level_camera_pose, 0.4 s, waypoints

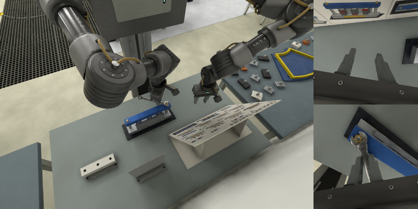R 3 611 403, 0 100 0, -29 0 -96, 14. L 226 630 416, 0 100 0, -99 0 -13, 42. Base. Camera 741, -1 85 53, 100 1 0
R501653351500600500471500404014 L556657354500600500401500487042 B500500500

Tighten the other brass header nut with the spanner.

R502652353500600500451500413000 L557657354
